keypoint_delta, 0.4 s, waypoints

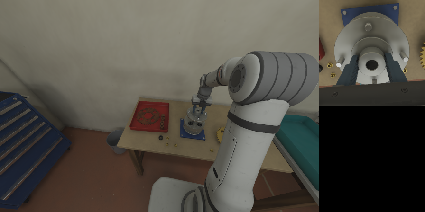R 257 504 505, 0 100 0, 99 0 -15, 44. Base. Head 10 42. Camera 703, 0 67 74, 100 0 0

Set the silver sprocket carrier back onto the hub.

R500524499509500499489500502 E499500
